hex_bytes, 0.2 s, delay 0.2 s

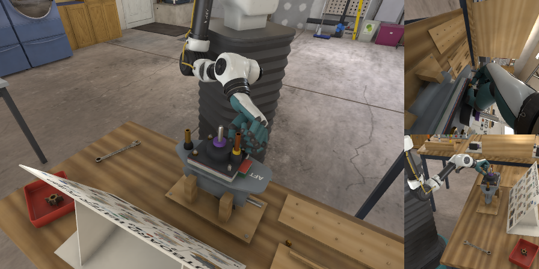R 99 364 406, -38 69 -61, 85 0 -52, 2, tips 17 34 107, 18 60 109, 7 43 74, -10 40 66, -22 39 59. Base. Camera 562, 1 61 79, 100 -1 0

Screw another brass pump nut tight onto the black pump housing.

8047DD7FAAC280FA94FFC80A8437D980D7C87DD8008017EC8007FC7EF8028007EF800800800
